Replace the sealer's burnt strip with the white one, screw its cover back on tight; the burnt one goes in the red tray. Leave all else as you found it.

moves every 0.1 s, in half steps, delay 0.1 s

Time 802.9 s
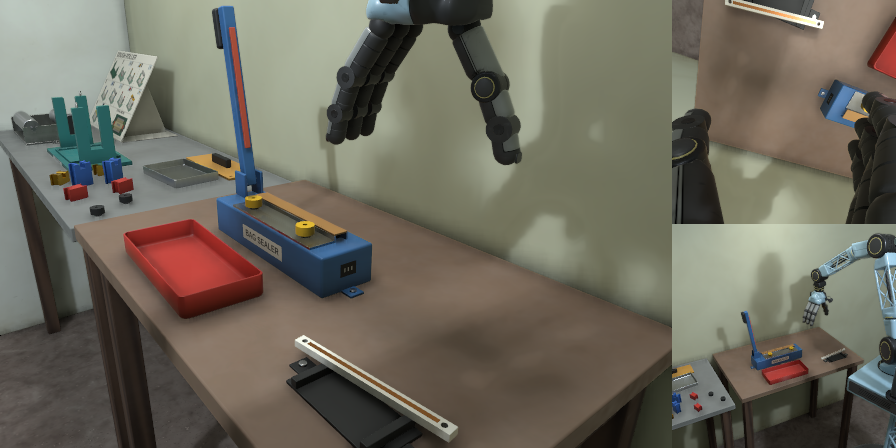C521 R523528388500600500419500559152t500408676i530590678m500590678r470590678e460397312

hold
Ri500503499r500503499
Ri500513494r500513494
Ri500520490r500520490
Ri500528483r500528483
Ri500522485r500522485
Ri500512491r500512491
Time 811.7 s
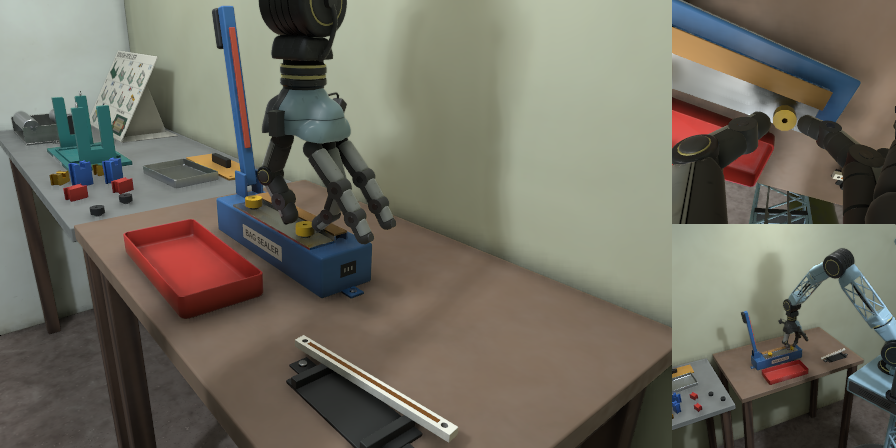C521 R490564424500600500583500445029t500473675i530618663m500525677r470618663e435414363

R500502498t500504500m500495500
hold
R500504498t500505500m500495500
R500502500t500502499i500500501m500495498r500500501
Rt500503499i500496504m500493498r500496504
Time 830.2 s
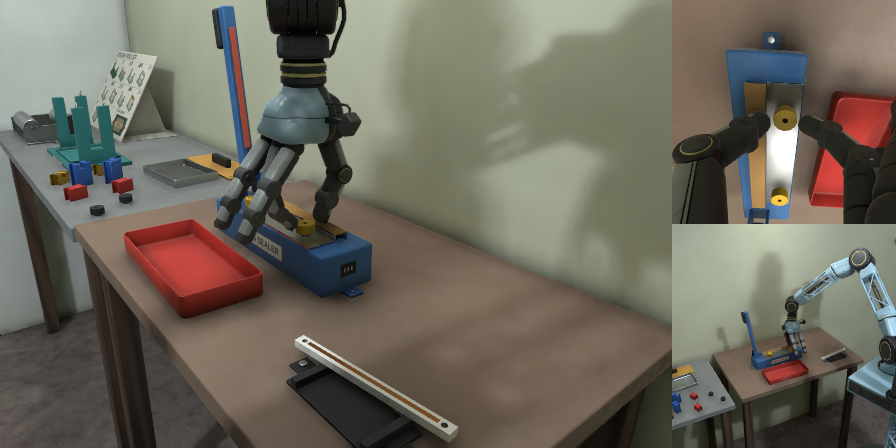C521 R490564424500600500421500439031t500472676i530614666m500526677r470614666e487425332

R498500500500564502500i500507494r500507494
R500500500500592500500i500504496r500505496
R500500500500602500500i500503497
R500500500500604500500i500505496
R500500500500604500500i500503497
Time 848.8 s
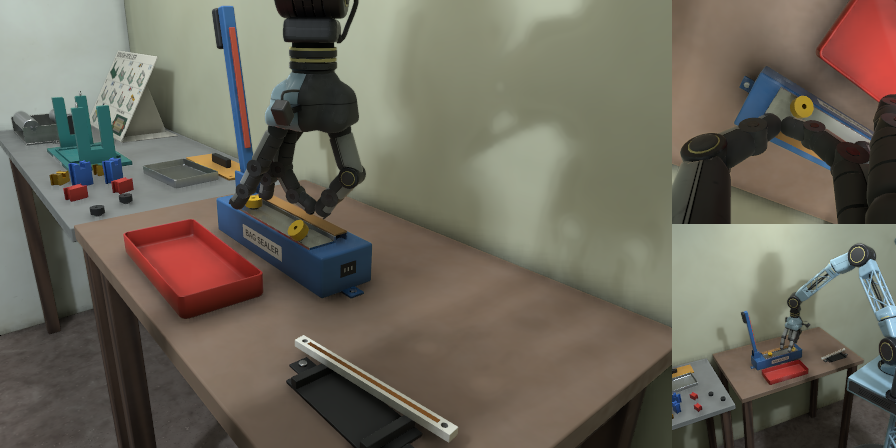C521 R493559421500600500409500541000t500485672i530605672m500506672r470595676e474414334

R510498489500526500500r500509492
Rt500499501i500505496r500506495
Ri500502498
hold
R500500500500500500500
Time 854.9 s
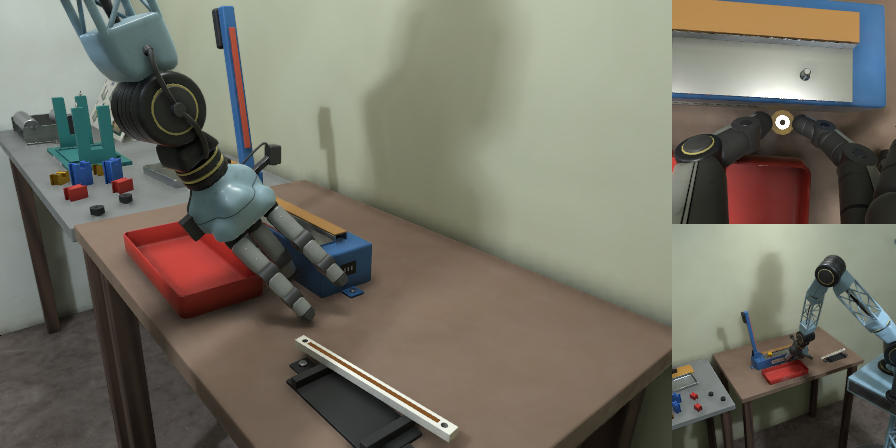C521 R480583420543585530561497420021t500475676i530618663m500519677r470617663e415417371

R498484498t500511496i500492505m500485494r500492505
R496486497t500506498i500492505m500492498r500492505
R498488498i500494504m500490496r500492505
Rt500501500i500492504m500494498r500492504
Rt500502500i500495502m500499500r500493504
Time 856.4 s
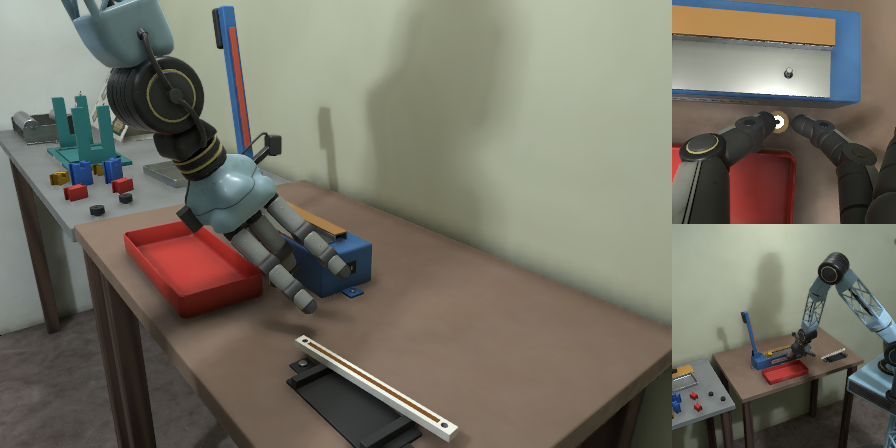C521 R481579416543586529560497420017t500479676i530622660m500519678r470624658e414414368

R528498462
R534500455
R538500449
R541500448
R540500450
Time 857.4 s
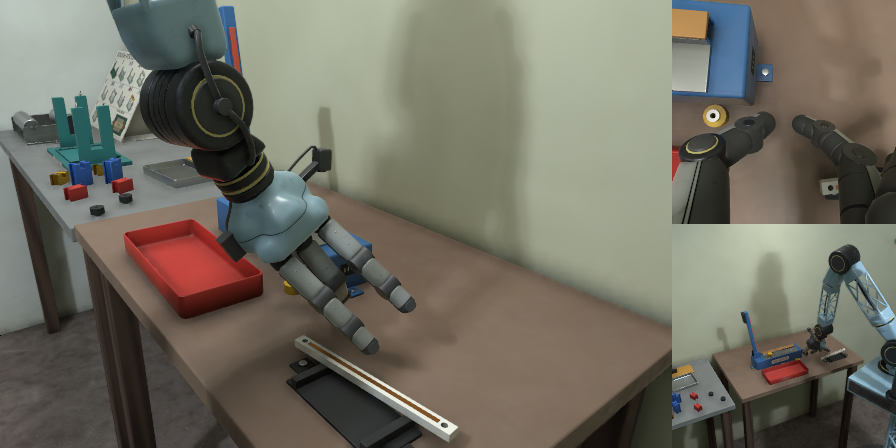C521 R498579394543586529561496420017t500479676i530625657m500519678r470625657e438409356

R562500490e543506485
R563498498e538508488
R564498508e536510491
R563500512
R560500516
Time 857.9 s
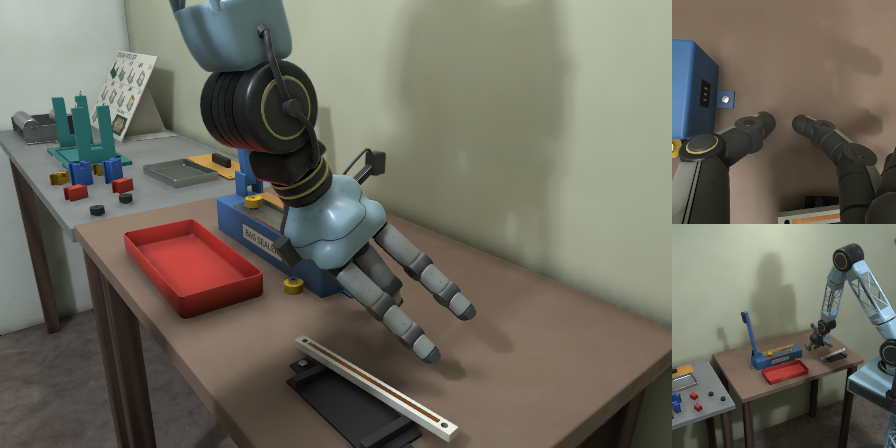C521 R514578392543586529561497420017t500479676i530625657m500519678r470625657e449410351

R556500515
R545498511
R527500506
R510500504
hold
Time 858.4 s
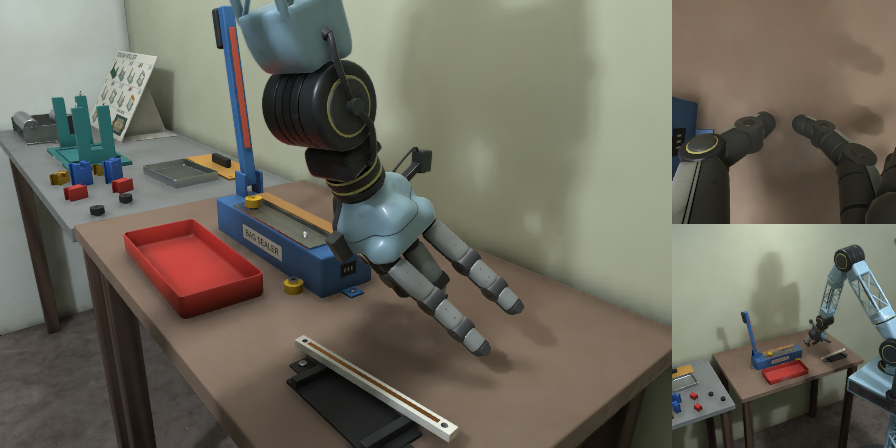C521 R526579395542586529561497421017t500479676i530625657m500519678r470625657e457413350

hold
hold
R490498496500500502500t500496500m500504500
R476496496497500504500t500493500m500507500
R455494493497500506500t500490500m500510500
R437494490495500507500t500491500m500509500
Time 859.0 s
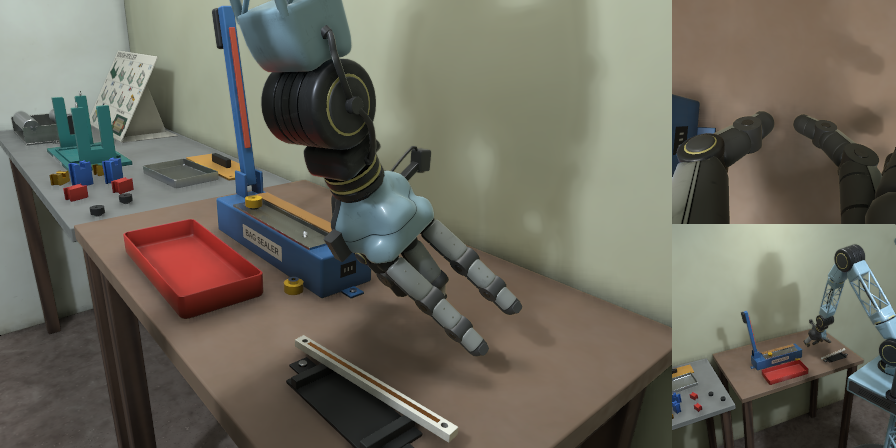C521 R525578395542586529561497421020t500477676i530625657m500521678r470625657e456413350

R425492486494500511500t500494500
R425490488492500511500
R424492496492500513500m500501500
R424494508492500513500
R429496525492500513500
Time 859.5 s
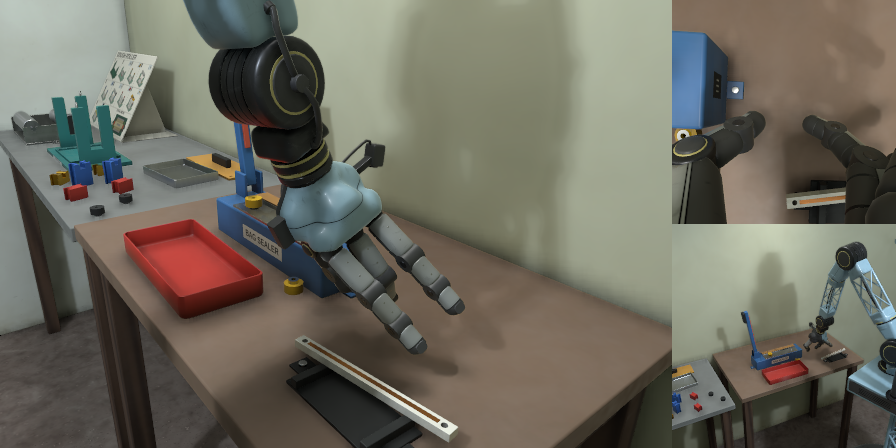C521 R507576392534591524561498421040t500467676i530625657m500531678r470625657e446407349

R437496541492500513500
R445498556492500513500
R452500559492500513500
R458500560494500511500
R461498555494498509500
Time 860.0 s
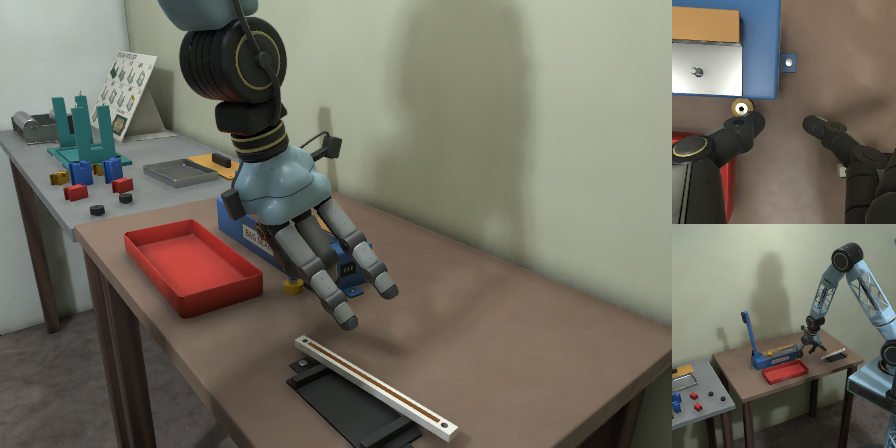C521 R491576402524595517560499420040t500467676i530625657m500531678r470625657e435407354

R472500538497498508500
R484500522497500504500e499504504
R496500510e504502499
Re502500498
hold
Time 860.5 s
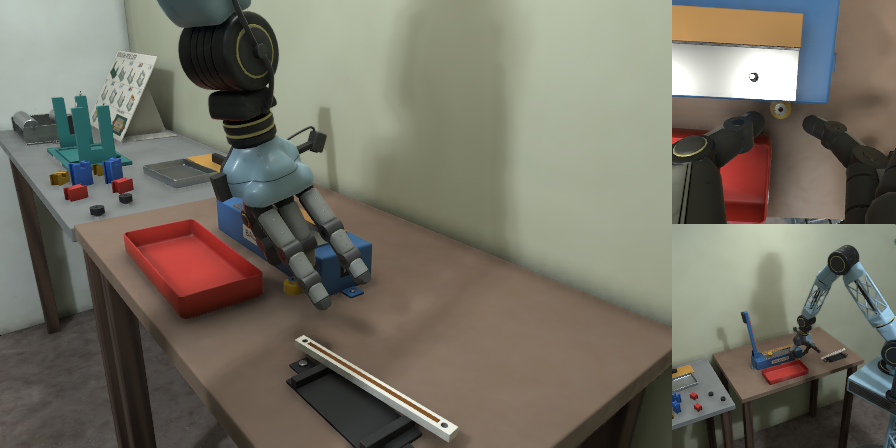C521 R485576411520597514561499420040t500467676i530625657m500531678r470625657e432409358

hold
R500500498
hold
hold
R502508502497498508500t500501500
R505516507492494513500t500504499i500498502m500495499r500498502
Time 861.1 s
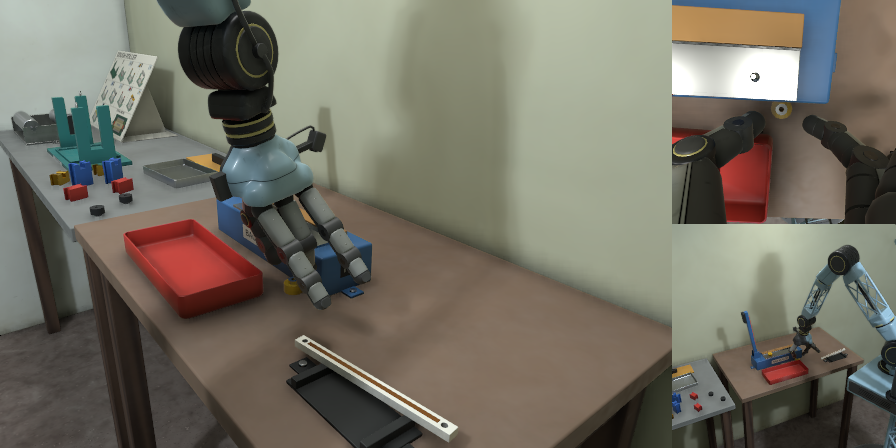C521 R485576411520597515561500421040t500467676i530625657m500531678r470625657e432409357

R511522508489492519500t500502500i500500499m500499500r500500499
R509524509489492519500t500503499i500499500m500497499r500499500
R505524507492496513500t500500501i500501499m500500501r500501499
R503520505497498508500t500499500i500505496
R502516502t500499500i500505496
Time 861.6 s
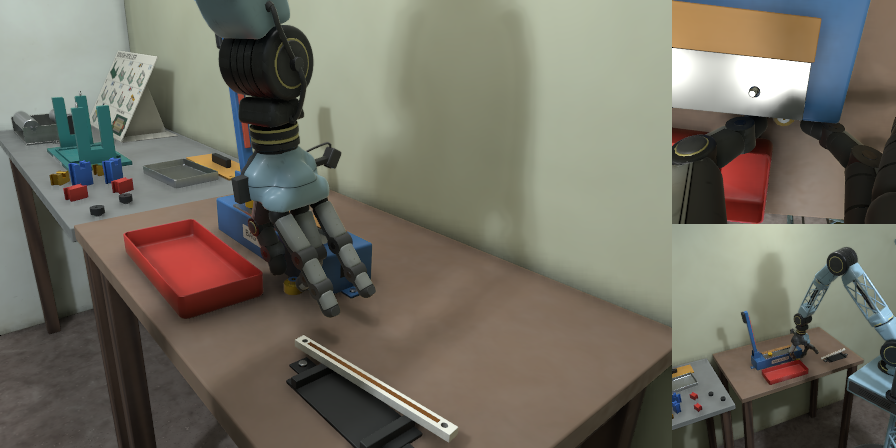C521 R486581413507599507565501424035t500470676i530620661m500528677r470624657e443414359

R504510501
R502508500500500500500
hold
hold
Rt500501500i500501499m500498500
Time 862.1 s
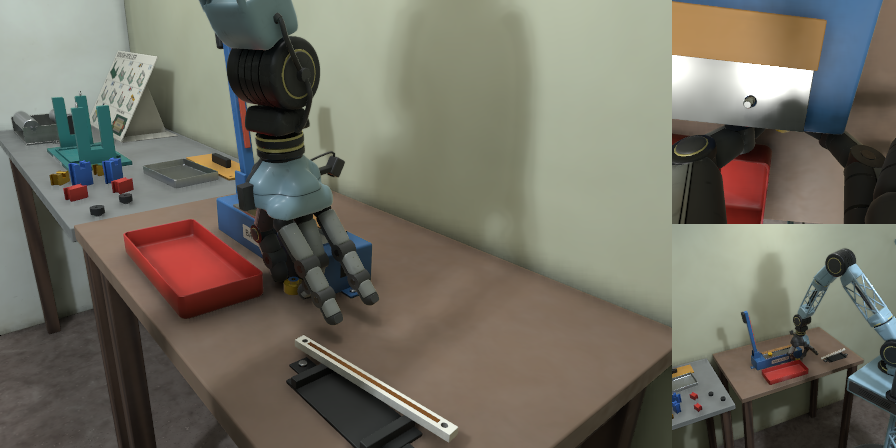C521 R486583413506600507565502424036t500469676i530624658m500528678r470625657e445416360

Rt500505500m500495500
hold
Rt500505500m500495500
R498502500t500505500m500495500
Rt500505500m500495500
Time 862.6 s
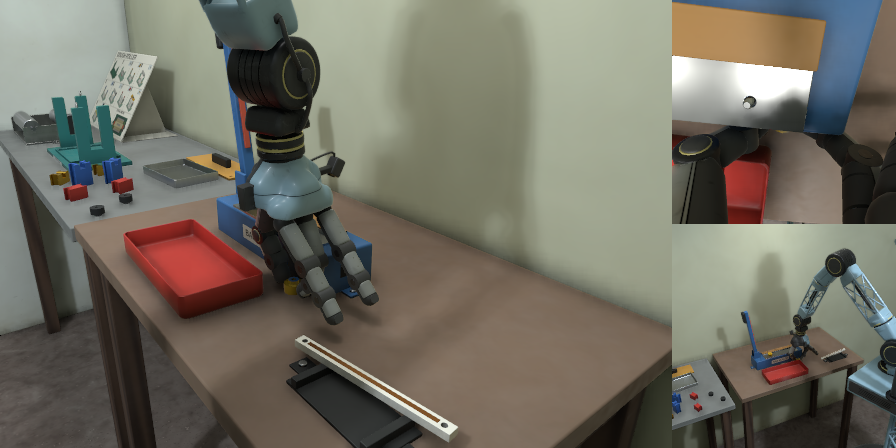C521 R486584413506600507565501424028t500474676i530623659m500524678r470625657e445416360

Rt500501500m500497500
Rt500505498i500499500m500491497r500496504
Rt500509496i500495504m500484494r500493506
Rt500510496i500492506m500483493r500493506
Rt500507498i500493505m500488497r500492506
Rt500504499i500495503m500493498r500492506
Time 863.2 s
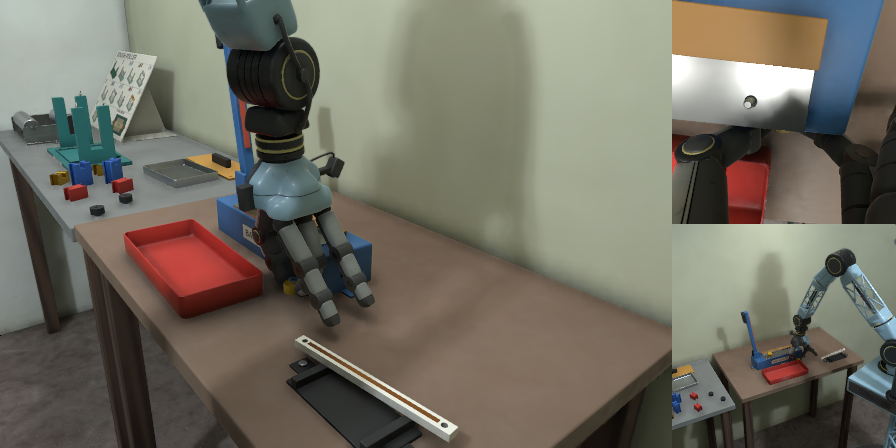C521 R486584413506600507565502424022t500476675i530615665m500522677r470619662e445416360

Rr500492506
Rt500506498i500502499m500491497r500492505
Rt500505499m500493498r500492505
Rt500506498m500491497r500493504
R498498498t500505499m500493498r500493504
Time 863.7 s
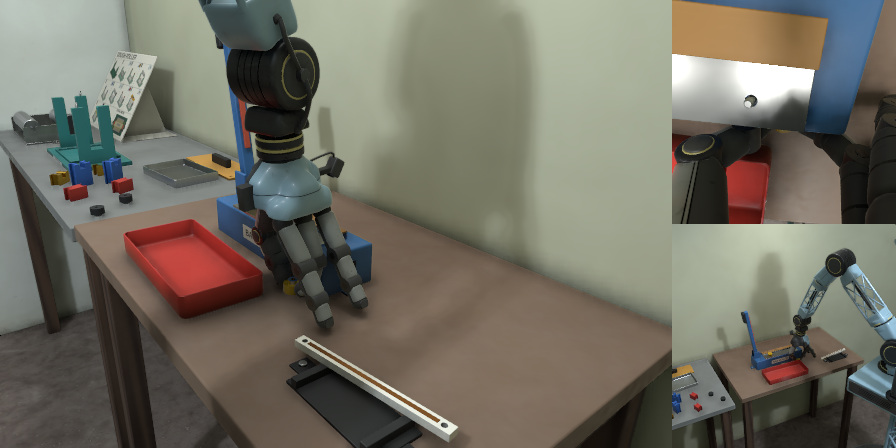C521 R486584413506600507565502424023t500476675i530606672m500522677r470607670e445416360

R496494497t500506498m500491497r500494503
R499490492t500505498m500493498
R503490484r500497501
R506492475r500497501
R509494469t500505499
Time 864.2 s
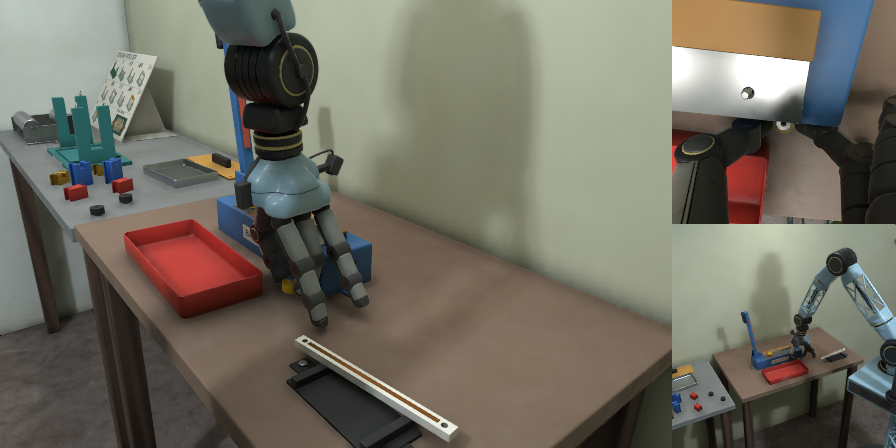C521 R486582411506600507565502424023t500476675i530608670m500522678r470599674e445414359

R510494463
R512496463
R511496467
R508498475
R504498485
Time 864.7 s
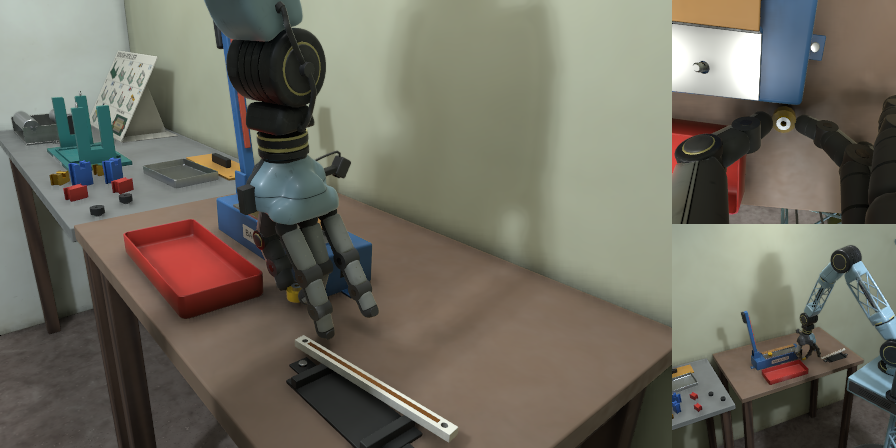C521 R488581403506600507565502424023t500476676i530608670m500522678r470597675e447411354

hold
hold
hold
R502488498502492502500
R504476499506484503500
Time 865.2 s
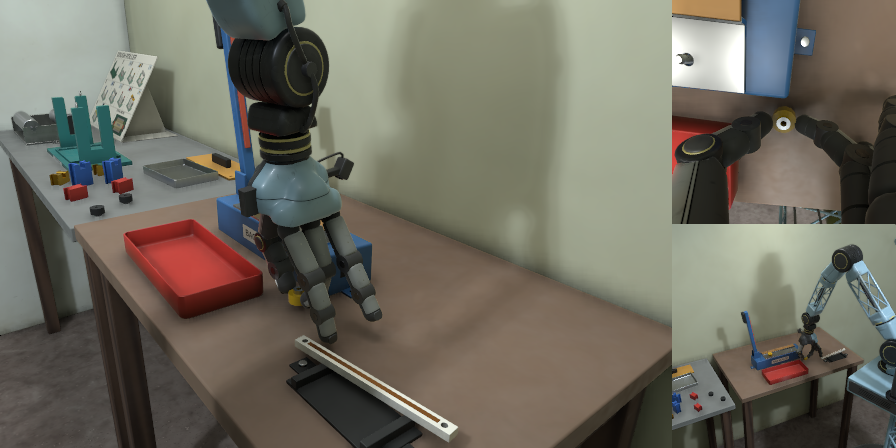C521 R489581401506600507565502424023t500476676i530608670m500522678r470597675e448411353

R511460496511476506500t500506498m500492498e529476442
R511450496515470508500t500507497m500490497r500499501e534472428
R513446496517466509500t500508497m500489496e536472425
R514450498519464507500t500509497m500487496r500498501e538478429
R514464502521466509500t500510497i500500499m500485495e543490436
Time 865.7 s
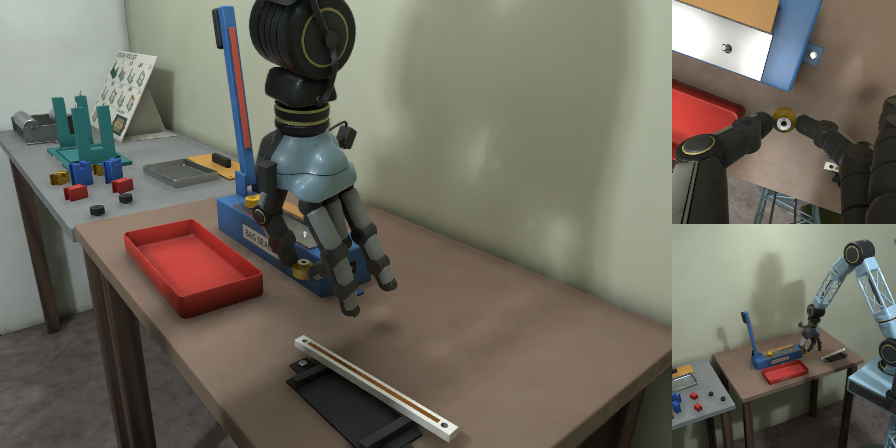C521 R491571401498599517579511440022t500476675i530608670m500522678r470597676e454405339

R515474504524468512500t500511496m500483494e550500441
R515482506526468512500e557508446
R517486509531468511500i500503498e562514451
R517490509531470511500e563520457
R517494511533472509500e568528456
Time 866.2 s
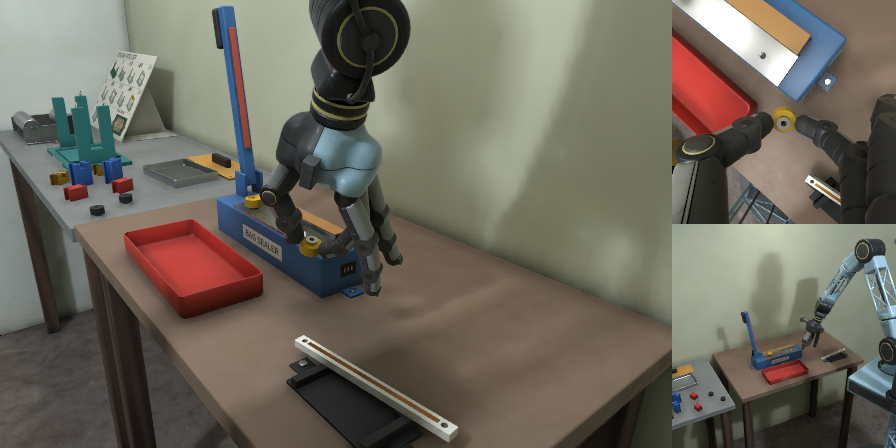C521 R494564402482592536592529473022t500477675i530603673m500521678r470595676e466405326

R517498511533474509500e579536448
R517502511533474509500e586546441
R519502511535476508500e591554439
R518502513537476508500
R516502513540478506500
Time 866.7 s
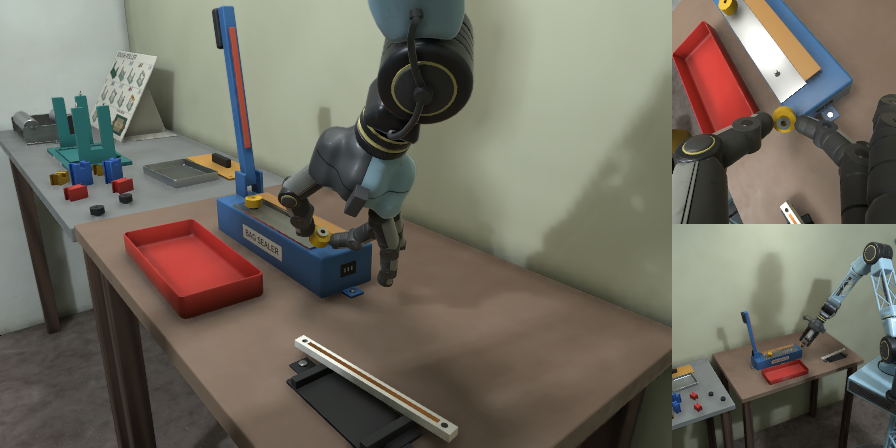C521 R498564406465577553592538504022t500477675i530604673m500521678r470595676e484414313

R518504513540478504500
R519504511540480504500
R516504513540480504500
R514506512542482503500
R516506513542484503500
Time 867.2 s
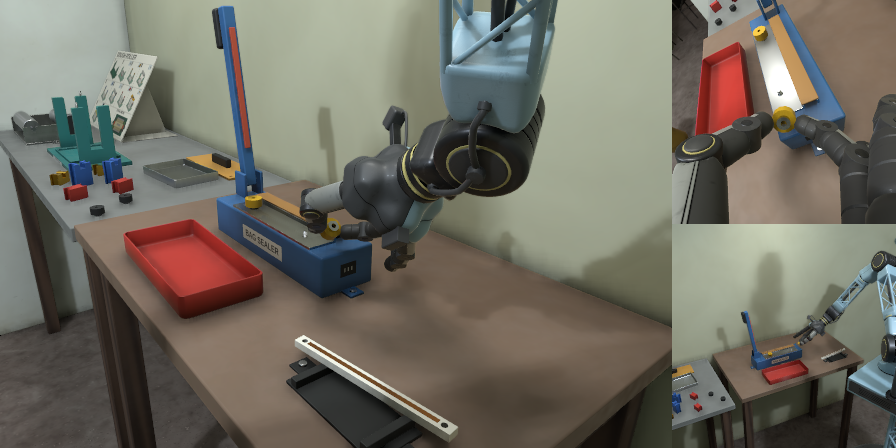C521 R501564410451555567587535534022t500477675i530604673m500521678r470595676e504431299

R516504513542486503500
R516504513542488501500
R516504515544490501500
R516504513545490499500
R514506512543492499500
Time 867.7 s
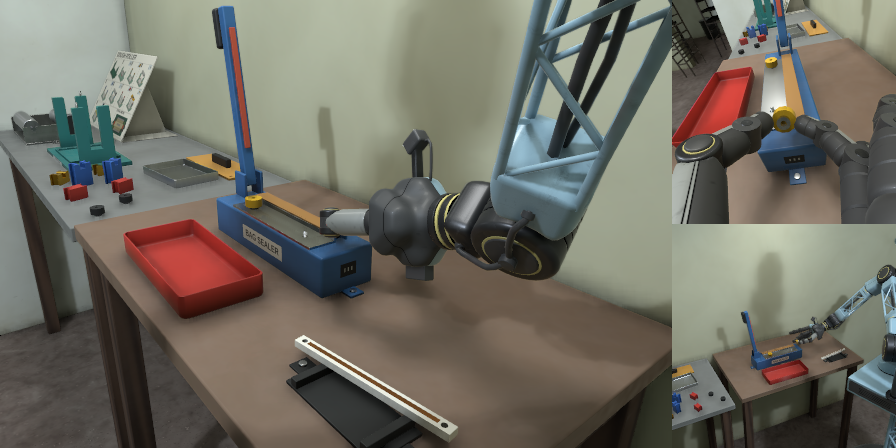C521 R505564413443531576582521553022t500477675i530604673m500521678r470595676e519455288

R512508514541494498500
R509510509530498501500
R505514505
R500508502504500501500t500510497m500486495r500499500
Rt500506498i500503498m500491497
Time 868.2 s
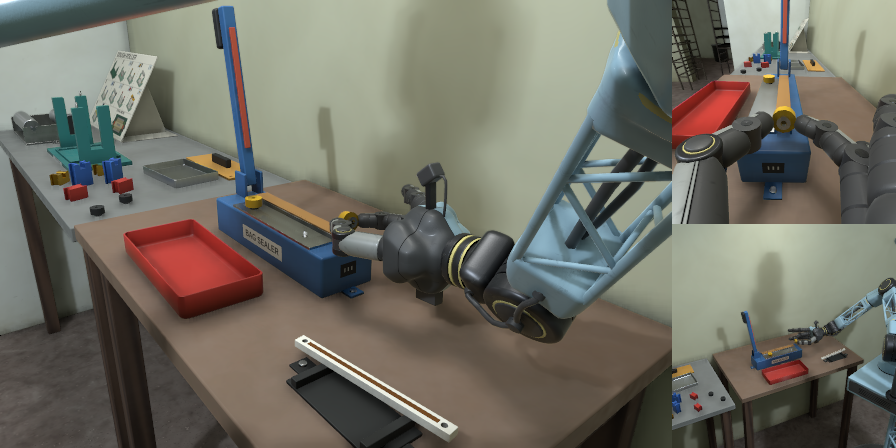C521 R507566416439509579580503560022t500477675i530604673m500521678r470595676e527477282

Rt500504499m500494498
Ri500504497r500502499
Ri500505497r500503499
hold
hold
R498506498
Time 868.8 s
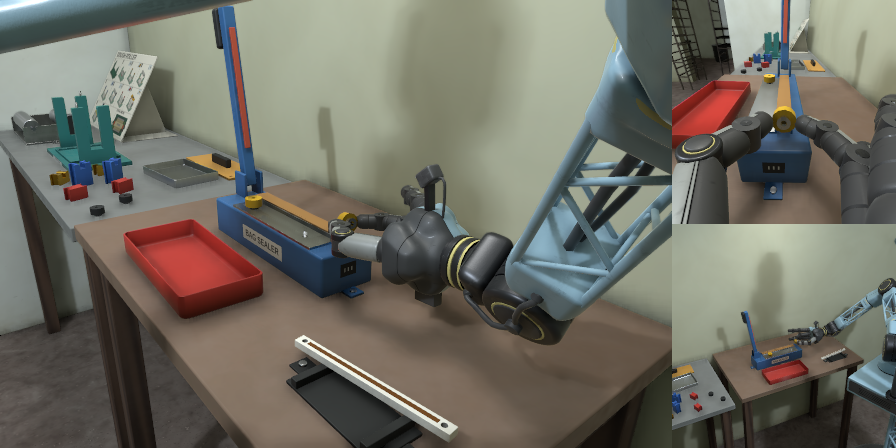C521 R507567416439509579579503561023t500476676i530606672m500522678r470596675e527478282

R496512497
R496518497
R496518499
R496516499
R498512500
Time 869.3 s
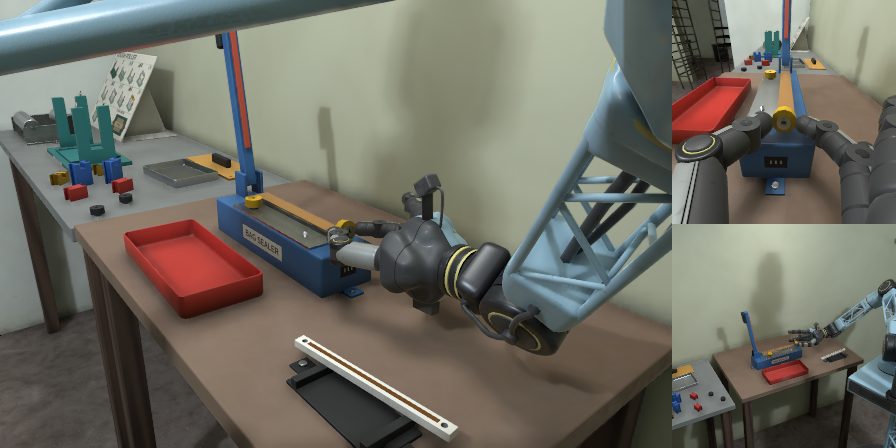C521 R507570416439509579579503561023t500476676i530608670m500522678r470597675e527480282

R500508500
R500506500
R500504500
Rt500505498m500492498
Rt500507497m500491497r500499500
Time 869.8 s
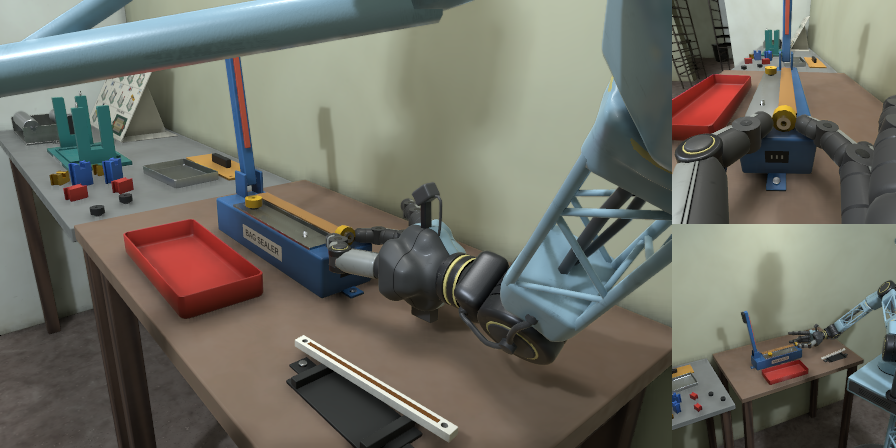C521 R506572415439509579579503561023t500476676i530608670m500522678r470597675e528482282

Rt500508497m500489496
Rt500509497i500500499m500487496r500499501
Rt500504499m500493498
Rt500499500m500500501r500501500
Ri500503498m500501500
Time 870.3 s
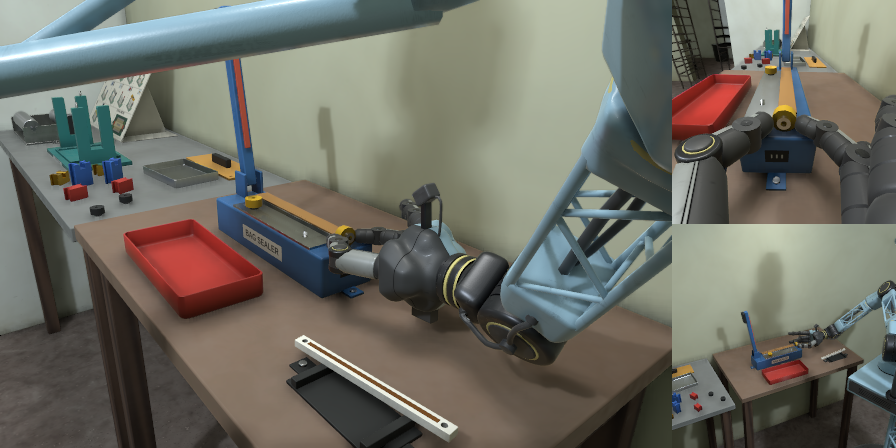C521 R506572415439509579579503561022t500477675i530606671m500522677r470596676e528482282

Rt500499500m500501500
Rt500499500m500501499
Rt500498500m500501500
Rt500494500i500505497m500505500r500502499
Rt500491500i500507495m500507500r500514492
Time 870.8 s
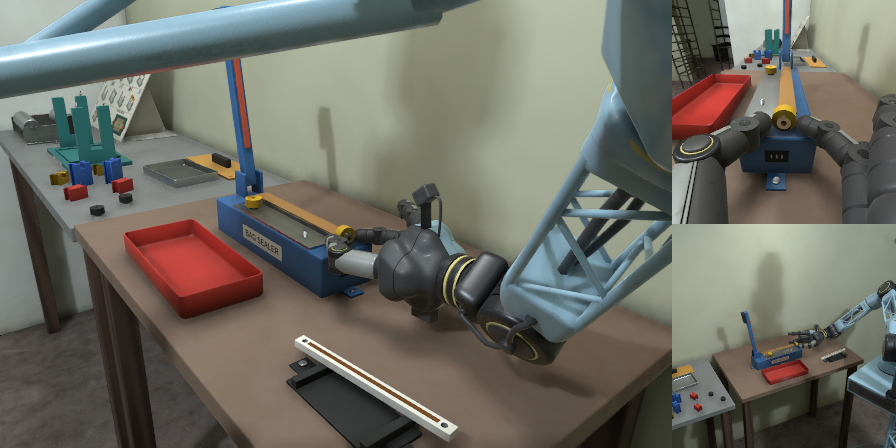C521 R506572415439509579579503561026t500475675i530604673m500524678r470597676e528482282

R500498500t500493500i500513490r500517490
Rt500496500i500510493r500518488
Ri500516487r500515489
Rr500511491
Ri500509493r500507494
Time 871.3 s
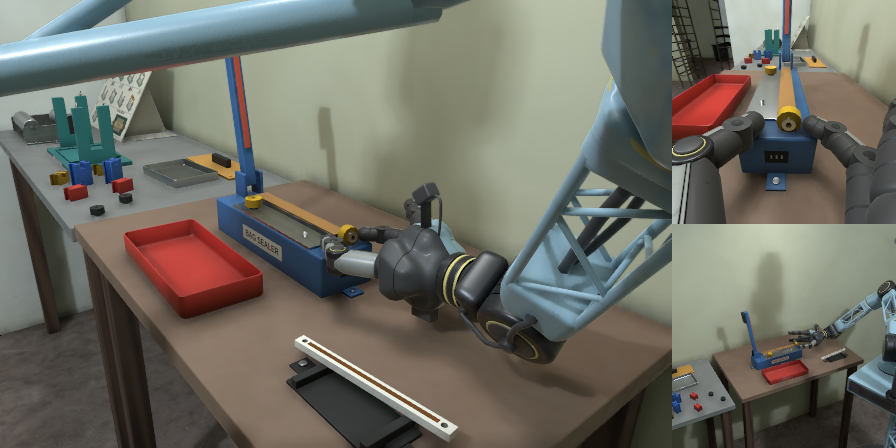C521 R506572415439509579579503561041t500467676i530614666m500531678r470617663e528482282

Ri500507494r500504497
Ri500505496
Ri500503497
R498496500498500498500
R498486500493500495500i500502498
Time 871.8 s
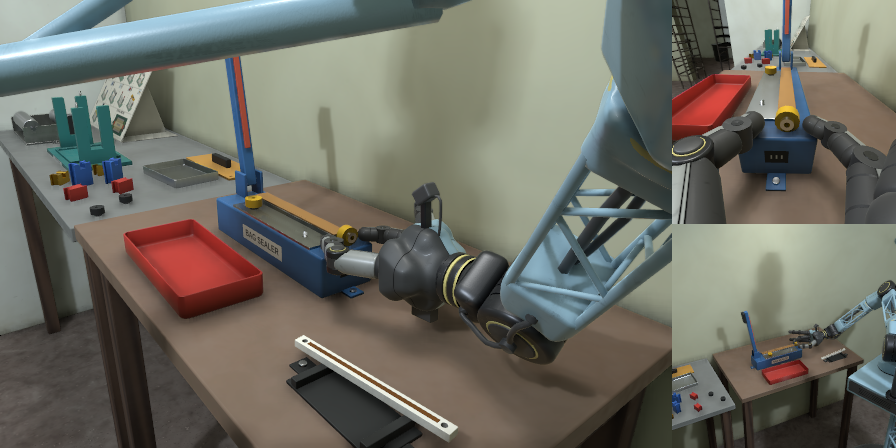C521 R506572415439509579579503561041t500467676i530623658m500531678r470625657e528482282

R498476502482500487500i500504496e483430507
R498474502471500477500i500504496e473404502
R497476504462500472500e466394509
R495480503458500469500i500504496e458386522
R495486505457500467500i500503497e449382541
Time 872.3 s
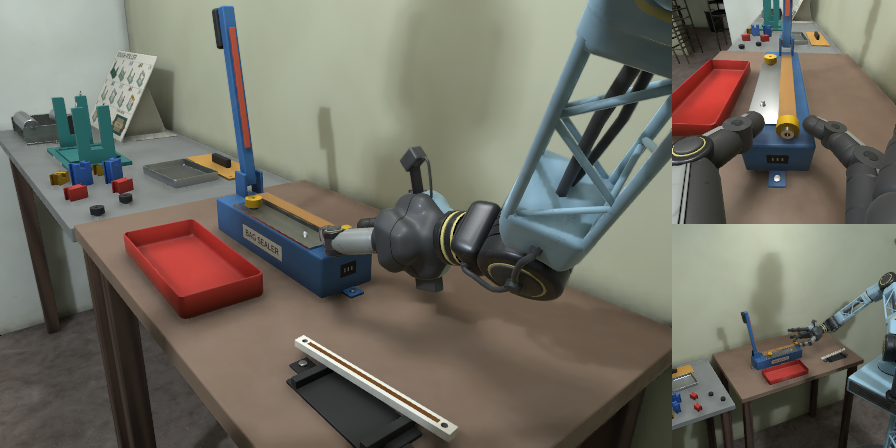C521 R506568416442531575580504560041t500467676i530622660m500531678r470625657e523465283

R495486507457498467500e440382557
R497488506455498466500e432384572
R497488508455500466500e422386585
R495488507457500465500i500503497e415394592
R493488507459500467500e410408597
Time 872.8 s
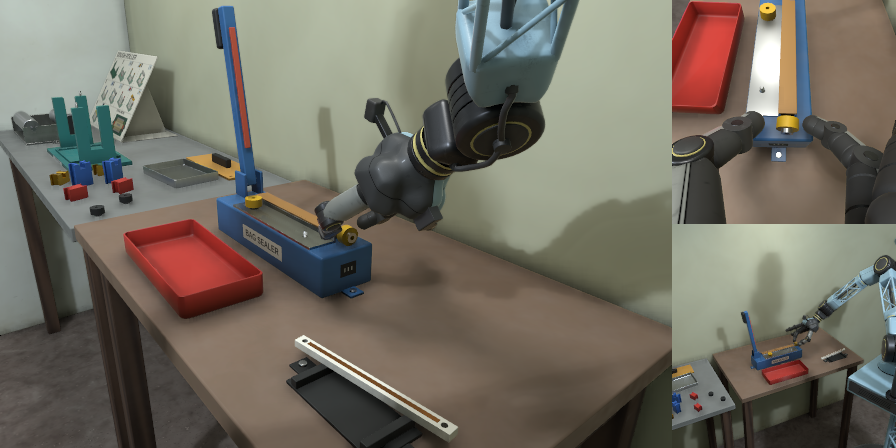C521 R506565416456570556581503559041t500467676i530621660m500531678r470625657e508437297

R495490505458500469500e409422599
R495492505458500469500i500503497e410436597
R495492507460498469500e414450596
R493494507460498469500e419464592
R495494505460500471500i500503497e427476588
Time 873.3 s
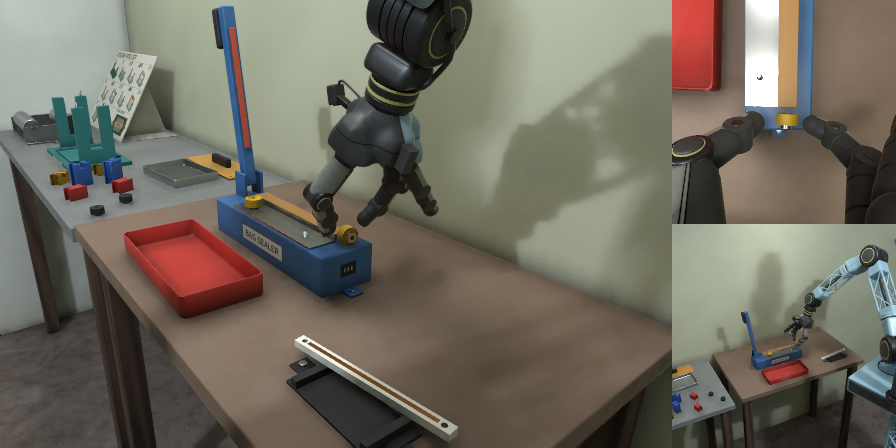C521 R505563417479594528581501558041t500467676i530619662m500531678r470625657e487419319

R495496505456500469500e436490587
R497498506454500468500i500503497e446504587
R497498508455500466500i500503497e454516586
R497500506456500469500i500503497e456522588
R495502505456500469500
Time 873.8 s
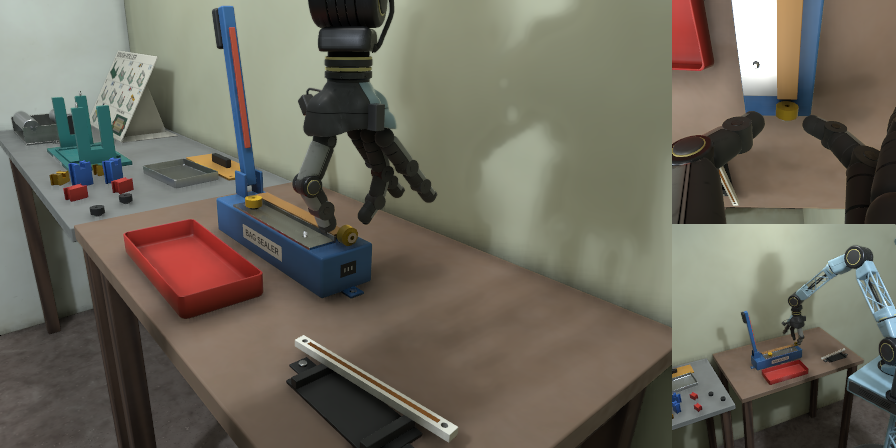C521 R505562418501600497582501558041t500467676i530617663m500531678r470625657e473417339

R495506507454502468500i500505496
R495506507452502468500i500506495
R495506505450500468500
R497506504456500471500i500505496
R495506503467500477500i500505496e471554568
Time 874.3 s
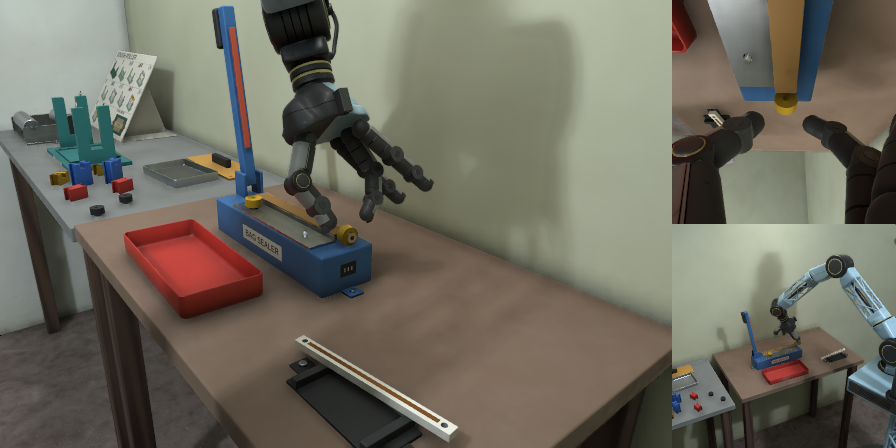C521 R505562419528586458583500556041t500467676i530618663m500531678r470625657e460427363

R498504502478500486500i500505496
Ri500503497
hold
Ri500502498
hold
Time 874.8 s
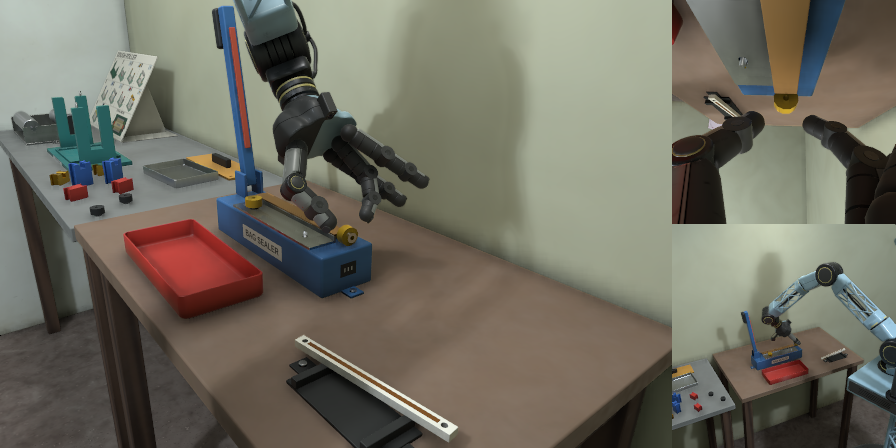C521 R504562420537575445583500556041t500467676i530623658m500531678r470625657e456434373

hold
R500510500t500501500m500499500
R502518502m500498500
R501526504t500505499i500496503m500492498r500498502
R499524504500500498500t500502500i500501500m500499500r500500499
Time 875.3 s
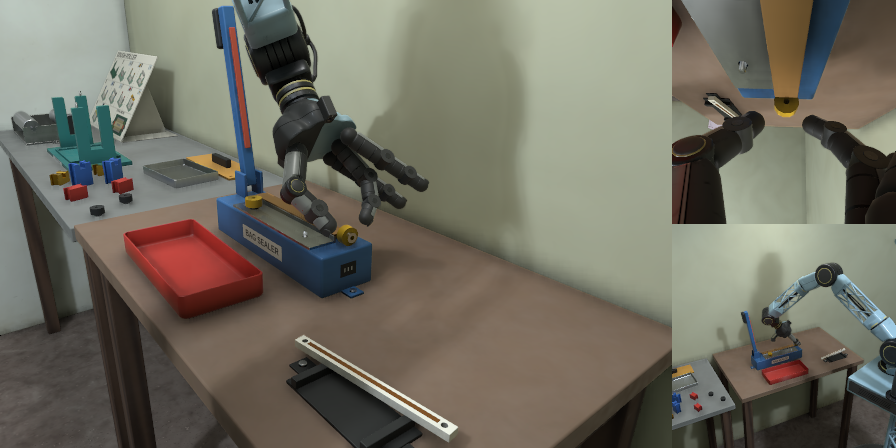C521 R504564420537574445583500556040t500467676i530625657m500530678r470625657e457436374

R500520500t500504499i500499501m500495499r500499500
R500514500t500500501i500502498m500503501r500502498
Ri500501499r500503497
Rr500503497
R500500500t500499500r500505496
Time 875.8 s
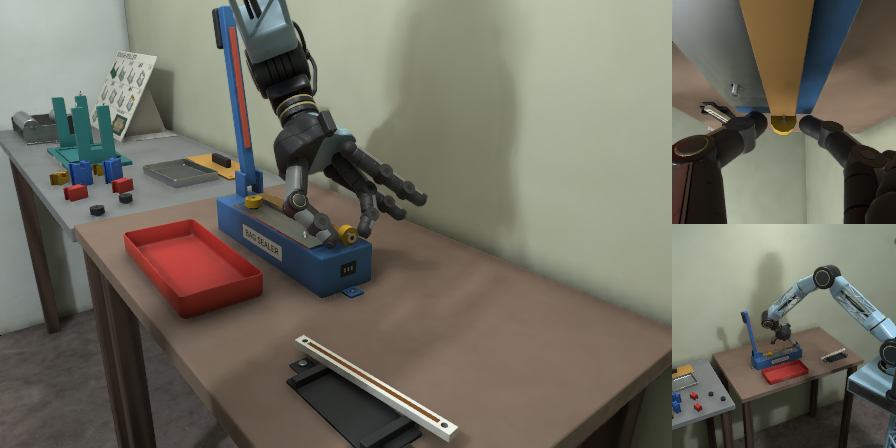C521 R504568420538574445583500556035t500470676i530624657m500528677r470621661e457438376

hold
Rr500505496
Rt500504500m500497500r500503497
Rt500505500m500494500
Rm500496500
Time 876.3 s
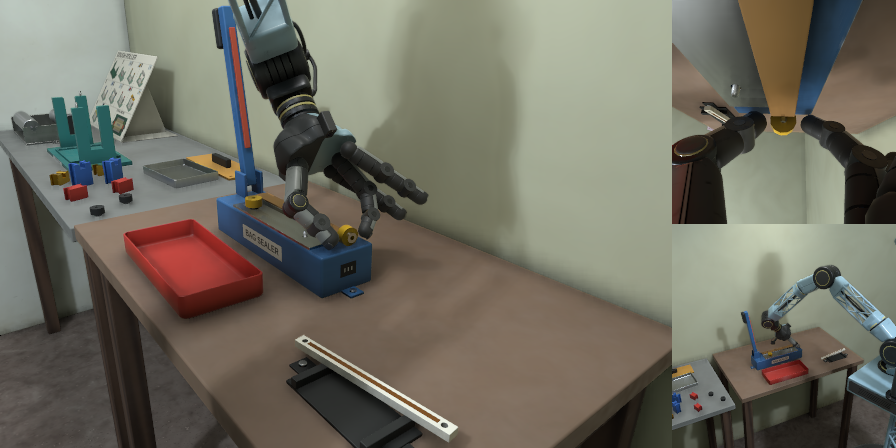C521 R504568420538574445583500556037t500469676i530624657m500529678r470623658e457438376

Rt500505500m500496500
Rt500505500m500496500
Rt500505500
Rt500501499m500498499
Rt500505498i500496504m500491497r500496504
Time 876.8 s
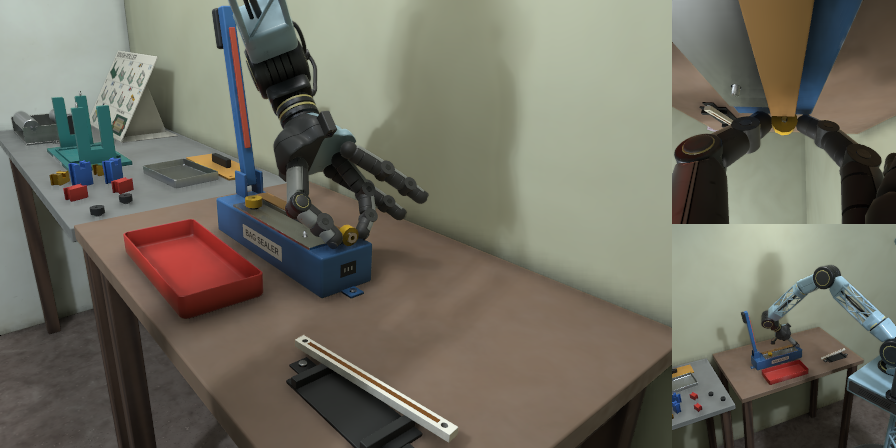C521 R504568420538574445583500556025t500475676i530624657m500523678r470625657e457438376

Rt500509496i500493506m500484494r500493506
Rt500511496i500493506m500483494r500493506
Rt500511496i500492506r500492506
Ri500492506r500492506
Ri500492506r500492506
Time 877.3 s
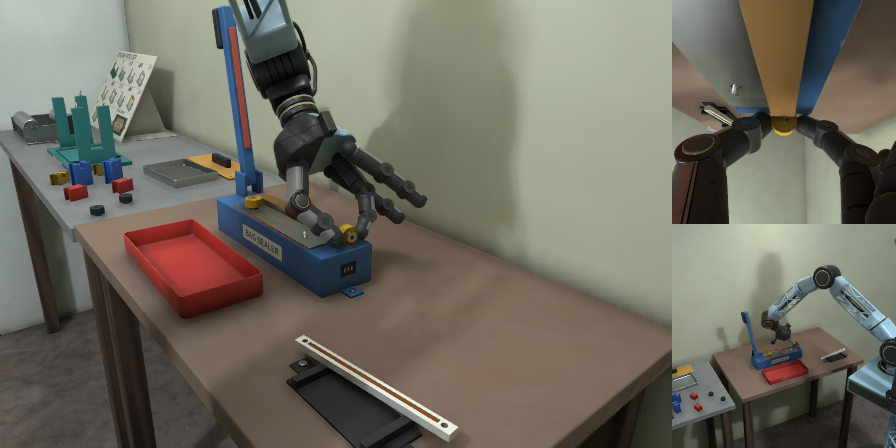C521 R504568420538574445583500556022t500476675i530617663m500521677r470617663e457438376

Ri500492505r500492505
Ri500492505r500492505
Ri500492505r500492505
R500494500i500492505r500492505
R500490500
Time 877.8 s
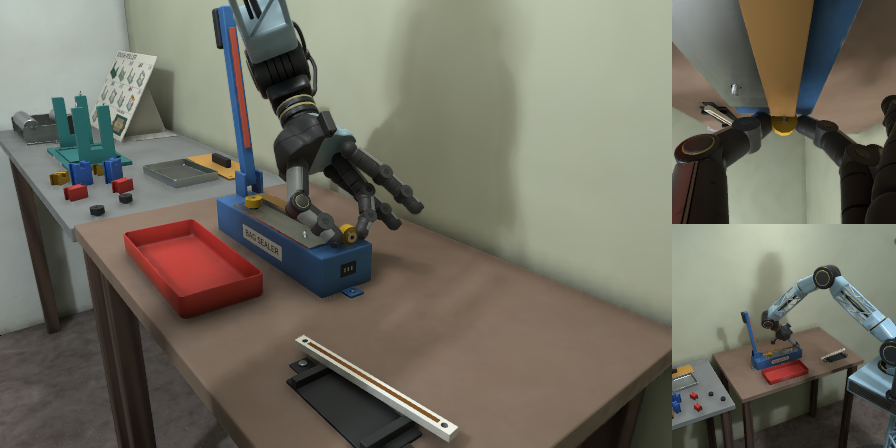C521 R504568420538574445583500556022t500476675i530605671m500522677r470605671e457438376

R500488500
R500490500
R500494500
hold
hold
